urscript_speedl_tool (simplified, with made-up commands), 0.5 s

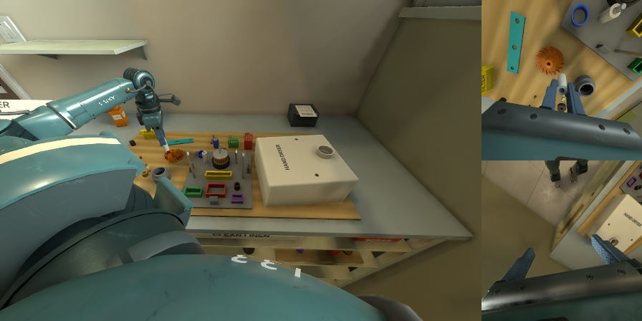R 347 51 92, 0 100 0, -74 0 67, 110. L -294 355 496, -1 100 1, 32 1 -95, 18. Base. Head 42 43. Camera 485, 0 68 73, 100 0 0

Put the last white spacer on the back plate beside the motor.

right: speedl(in_tool([0.000, 0.000, 0.000, 0.00, 0.00, 0.00]), a=5)
right: rq_move(0)
left: speedl(in_tool([0.207, 0.084, -0.061, 0.00, 0.01, 0.00]), a=5)
left: rq_move(229)
set_base([0.000, 0.000, 0.000])
set_head([0.00, 0.00])
